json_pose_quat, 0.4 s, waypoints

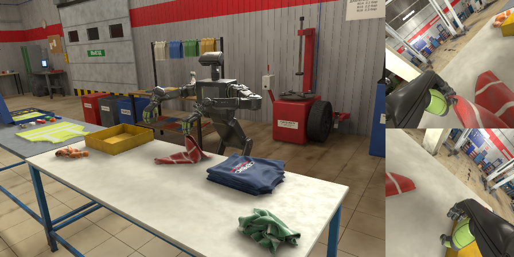R 501 -234 206, 1 -1 -100, 100 -2 1, 45, tips 15 17 124, 21 77 125, 4 77 125, -13 77 122, -27 79 109. L 589 157 198, 23 -9 -97, -90 36 -25, 0, tips 15 -36 123, 22 -52 126, 4 -45 125, -12 -47 122, -27 -49 110. Base. Camera 1837 1257 729, -73 -61 -29, -63 78 -6
{"right": {"position": [0.501, -0.234, 0.206], "rotation": [0.006, 0.715, 0.699, -0.001], "gripper": 0.045, "thumb": [0.015, 0.017, 0.124], "index": [0.021, 0.077, 0.125], "middle": [0.004, 0.077, 0.125], "ring": [-0.013, 0.077, 0.122], "little": [-0.027, 0.079, 0.109]}, "left": {"position": [0.589, 0.157, 0.198], "rotation": [0.069, -0.558, 0.820, -0.104], "gripper": 0.000, "thumb": [0.015, -0.036, 0.123], "index": [0.022, -0.052, 0.126], "middle": [0.004, -0.045, 0.125], "ring": [-0.012, -0.047, 0.122], "little": [-0.027, -0.049, 0.110]}, "base": [0.000, 0.000, 0.000]}

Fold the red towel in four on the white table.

{"right": {"position": [0.501, -0.235, 0.206], "little": [-0.028, 0.080, 0.109]}, "left": {"position": [0.624, 0.138, 0.166], "rotation": [0.070, -0.558, 0.820, -0.105], "thumb": [0.019, -0.066, 0.108], "index": [0.018, -0.027, 0.114], "middle": [0.005, -0.037, 0.120], "ring": [-0.012, -0.048, 0.122], "little": [-0.028, -0.049, 0.109]}}
